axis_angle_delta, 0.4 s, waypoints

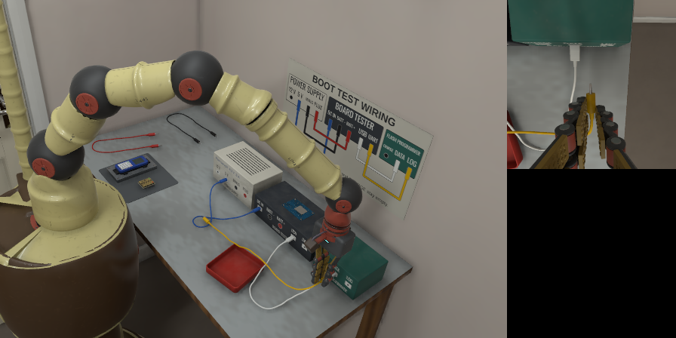R 578 -416 111, -1 1 -100, 25 -97 -1, 10. Base. Camera -39 -1039 1065, 42 69 -59, 88 -47 8

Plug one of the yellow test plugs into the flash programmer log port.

position: 3.5 -2.0 -5.5; rotation: -0.29 -0.35 -0.89 2.4; gripper: 0.0
base: 0.0 0.0 0.0
